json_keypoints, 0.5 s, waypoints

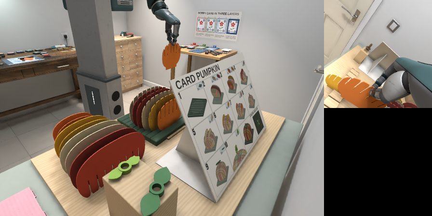R -22 -457 1119, -2 -7 -100, -21 -97 7, 0, tips 15 40 124, 17 53 126, 6 44 68. Base. Camera -754 -896 1246, 73 49 -47, 56 -83 1
{"arm": {"points": [-19.9, -448.9, 1238.9, -19.9, -447.5, 1118.5, -24.2, -467.0, 1119.9], "thumb": [15.2, 39.6, 124.0], "index": [16.8, 52.8, 125.5], "middle": [6.3, 43.8, 67.8]}, "base": [0.0, 0.0, 0.000]}

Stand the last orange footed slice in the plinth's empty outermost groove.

{"arm": {"points": [-21.9, -448.0, 1238.8, -21.3, -447.5, 1118.4, -25.6, -467.0, 1120.0], "thumb": [15.9, 44.2, 122.7], "index": [17.5, 48.3, 124.0], "middle": [6.3, 43.8, 68.5]}, "base": [-129.4, 0.8, -0.014]}
